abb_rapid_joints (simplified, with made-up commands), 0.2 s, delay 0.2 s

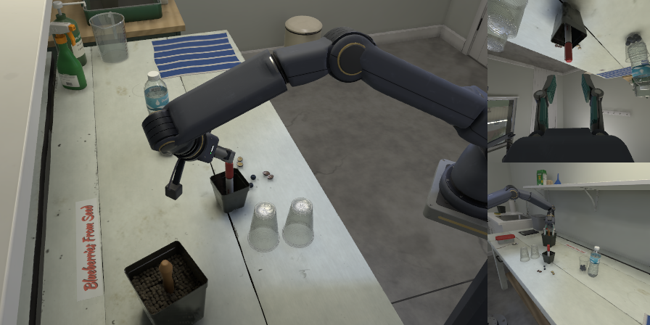R joints -24 59 20 58 -51 96 -44, 593 150 206, 3 -69 -72, 100 4 0, 46. Camera 231 700 771, 35 -65 -67, -88 -48 0
MoveAbsJ [-23.9,59.4,19.5,58.0,-50.8,95.8,-44.5], v10, fine, tool0;
g_MoveTo 46.1;

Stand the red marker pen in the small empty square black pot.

MoveAbsJ [-23.4,58.3,20.1,58.1,-50.0,95.6,-45.0], v30, fine, tool0;
